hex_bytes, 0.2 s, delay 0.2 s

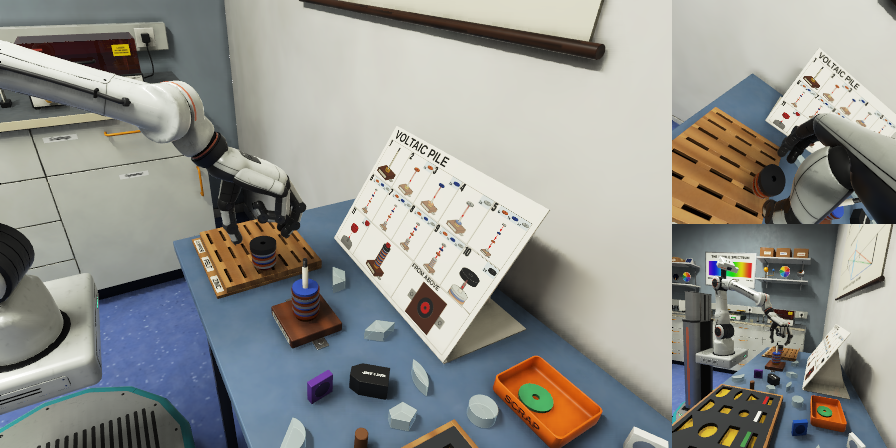R -140 461 732, 0 100 -1, 91 0 41, 74, tips 21 19 177, 34 114 178, 9 114 178, -14 57 94, -31 55 84. Camera 576, 1 52 86, 100 -2 0

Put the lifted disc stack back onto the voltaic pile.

80080080080080080074B800800800800800800800800800800800800800800800
